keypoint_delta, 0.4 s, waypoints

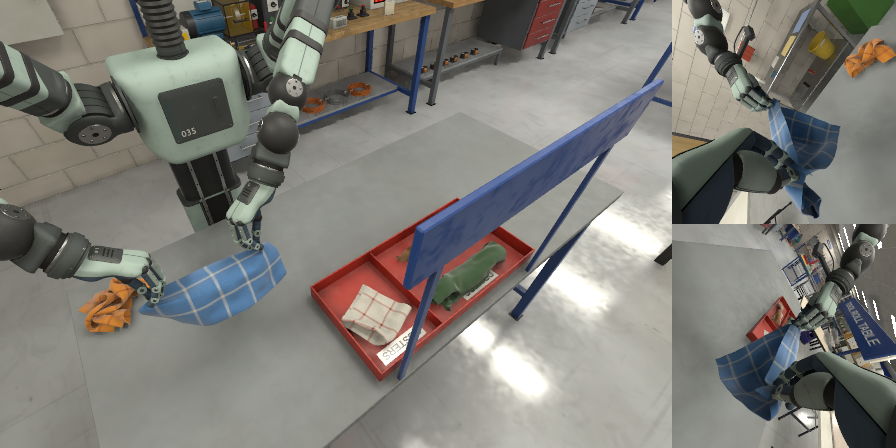R -315 478 305, 11 98 -18, 92 -3 39, 0, tips 14 42 104, 19 53 105, 4 49 106, -10 45 102. L -159 479 421, 11 98 -18, 69 6 73, 0, tips 13 -36 104, 16 -49 105, 4 -46 106, -10 -41 103. Base. Camera 770, -1 72 69, 100 1 0

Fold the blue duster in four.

R504503495502498498502498497t502526487i499487495m500489495r500501500 L504502495502500498502500497t504472485i501515494m500511495r500499500 B500500500
